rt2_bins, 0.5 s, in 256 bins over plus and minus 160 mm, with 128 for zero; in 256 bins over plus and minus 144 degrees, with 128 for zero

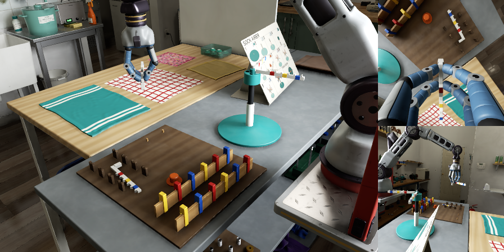R 829 143 1151, 0 0 -100, 64 77 0, 2, tips 18 -9 145, 18 9 145, -18 9 146, -18 -10 145. Base. Camera 77 735 1499, 60 -63 -49, -74 -67 -4

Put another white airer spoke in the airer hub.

0 89 25 138 128 128 150 255 128 128 128 128 128 128 128 128 128 128 128 128 128 128 128
